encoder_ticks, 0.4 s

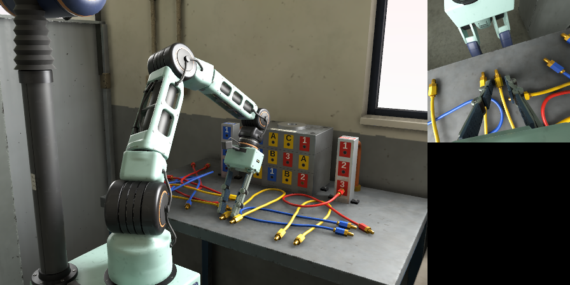R joints -27 37 -34 94 17 86 168, 414 24 25, -50 1 -86, 2 100 0, 34. Torso joints 248. Base. Camera -515 -555 474, 81 55 -23, 56 -83 0
1744,2471,1657,3113,2239,3031,3961,34,248,0,0,2048

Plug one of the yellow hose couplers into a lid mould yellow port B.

1744,2471,1658,3113,2239,3030,3961,0,248,0,0,2048
